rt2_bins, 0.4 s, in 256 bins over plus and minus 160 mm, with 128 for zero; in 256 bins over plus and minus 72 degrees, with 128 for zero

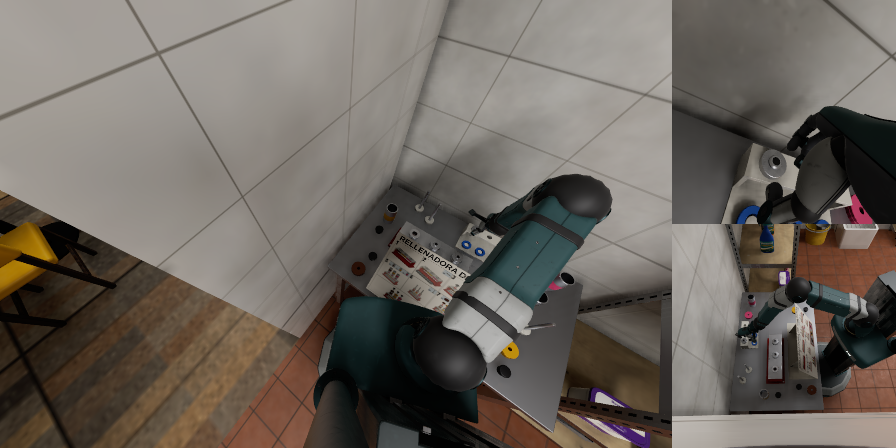R 605 -288 96, 7 12 -99, 76 -65 -3, 30, tips 16 16 107, 16 78 108, 6 43 74. Base. Camera 6 189 931, 49 12 -86, 24 -97 0

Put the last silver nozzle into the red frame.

0 138 123 124 129 127 126 176 128 128 128 128 128 128 128 128 128 128 128 128
